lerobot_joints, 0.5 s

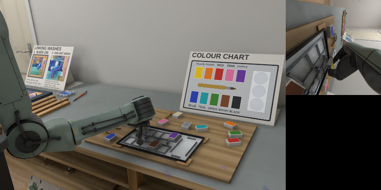R joints 48 -1 93 60 -75 -144, 535 -217 870, 75 -26 -60, 34 94 2, 13, tips 19 35 148, 20 79 150, 8 54 75, -13 52 68. Torso joints 738. Camera -428 -471 1348, 91 23 -33, 21 -97 -8
{"j1.pos": 47.8, "j2.pos": -0.9, "j3.pos": 93.4, "j4.pos": 60.1, "j5.pos": -74.9, "j6.pos": -143.5, "grip.pos": 11, "thumb_x.pos": 19.4, "thumb_y.pos": 35.1, "thumb_z.pos": 148.3, "index_x.pos": 20.3, "index_y.pos": 79.2, "index_z.pos": 150.0, "middle_x.pos": 8.4, "middle_y.pos": 54.3, "middle_z.pos": 75.4, "ring_x.pos": -13.3, "ring_y.pos": 51.5, "ring_z.pos": 67.9, "t1.pos": 737.8}

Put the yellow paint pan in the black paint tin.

{"j1.pos": 47.4, "j2.pos": -0.6, "j3.pos": 90.4, "j4.pos": 60.1, "j5.pos": -73.0, "j6.pos": -144.9, "grip.pos": 0, "thumb_x.pos": 20.1, "thumb_y.pos": 44.2, "thumb_z.pos": 146.0, "index_x.pos": 21.4, "index_y.pos": 69.4, "index_z.pos": 147.8, "middle_x.pos": 8.4, "middle_y.pos": 54.3, "middle_z.pos": 75.4, "ring_x.pos": -13.3, "ring_y.pos": 51.6, "ring_z.pos": 67.9, "t1.pos": 737.8}
